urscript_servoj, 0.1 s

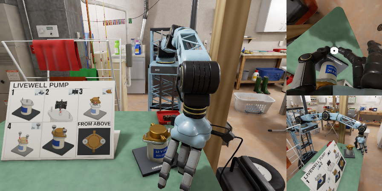R joints -12 75 -14 31 14 75 30, 999 133 940, 0 0 -100, 90 -44 0, 21, tips 0 -23 175, 30 106 171, 0 21 178, -30 107 171. Torso joints 565. Base. Camera 1400 73 1316, -92 -18 -36, -19 98 -1
servoj([-0.2023, 1.3023, -0.2408, 0.5474, 0.2424, 1.3042, 0.5315])
rq_move(221)
set_thumb([0.000, -0.023, 0.175])
set_index([0.030, 0.106, 0.171])
set_middle([0.000, 0.021, 0.178])
set_ring([-0.030, 0.107, 0.171])
set_torso([0.565])
set_base([0.000, 0.000, 0.0000])

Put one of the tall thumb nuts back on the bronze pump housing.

servoj([-0.2020, 1.2817, -0.2411, 0.5443, 0.2393, 1.3287, 0.5325])
rq_move(245)
set_thumb([0.000, -0.016, 0.173])
set_index([0.030, 0.100, 0.174])
set_middle([0.000, 0.008, 0.173])
set_ring([-0.030, 0.102, 0.173])
